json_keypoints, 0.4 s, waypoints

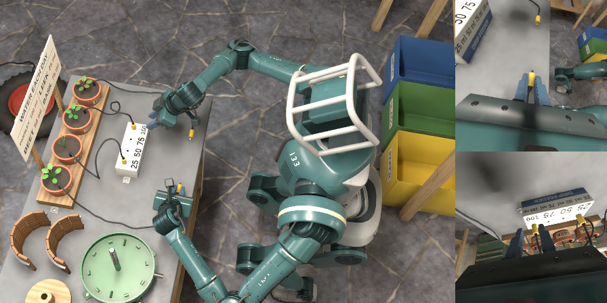R 564 -79 107, 57 6 -82, -5 100 3, 30. L 440 101 25, 1 -77 -64, -100 3 -4, 13. Base. Camera 270 814 1659, 2 -47 -88, -98 -17 7
{"right": {"points": [495.4, -86.1, 205.0, 565.0, -104.3, 105.7, 562.3, -54.0, 107.4]}, "left": {"points": [439.4, 192.6, 101.8, 423.7, 101.1, 24.0, 456.8, 100.2, 25.4]}, "base": [0.0, 0.0, 0.000]}

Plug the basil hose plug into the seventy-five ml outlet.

{"right": {"points": [465.1, -124.5, 226.9, 503.1, -131.5, 110.5, 515.4, -84.2, 122.6]}, "left": {"points": [465.4, 140.1, 163.1, 458.3, 72.7, 63.6, 476.6, 66.3, 68.6]}, "base": [-0.1, 0.1, 0.000]}
